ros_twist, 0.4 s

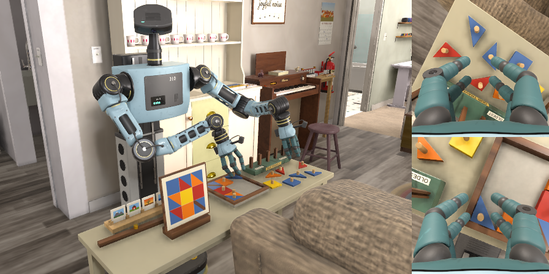R 423 131 830, 43 18 -88, 37 -93 0, 34, tips 19 -26 133, 19 24 133, -19 26 133, -19 -26 133. L 533 372 873, 31 18 -93, 51 -86 0, 31, tips 19 24 131, 19 -23 131, -19 -23 131, -19 23 131. Base. Camera 1298 -841 1407, -70 64 -31, 68 74 0

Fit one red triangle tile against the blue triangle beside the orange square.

right_twist: {linear: {x: -0.001, y: -0.007, z: 0.039}, angular: {x: 0.00, y: 0.00, z: 0.00}}
right_gripper: {position: 0.069}
right_thumb: {thumb_x: 0.000, thumb_y: -0.004, thumb_z: -0.002}
right_index: {index_x: 0.000, index_y: 0.003, index_z: -0.003}
right_middle: {middle_x: 0.000, middle_y: 0.004, middle_z: -0.002}
right_ring: {ring_x: 0.000, ring_y: -0.004, ring_z: -0.002}
left_twist: {linear: {x: -0.001, y: 0.038, z: -0.008}, angular: {x: 0.01, y: -0.01, z: 0.02}}
left_gripper: {position: 0.030}
left_thumb: {thumb_x: 0.000, thumb_y: 0.000, thumb_z: 0.000}
left_index: {index_x: 0.000, index_y: 0.000, index_z: 0.000}
left_middle: {middle_x: 0.000, middle_y: 0.000, middle_z: 0.000}
left_ring: {ring_x: 0.000, ring_y: 0.000, ring_z: 0.000}
cmd_vel: {linear: {x: 0.000, y: 0.000}, angular: {z: 0.000}}
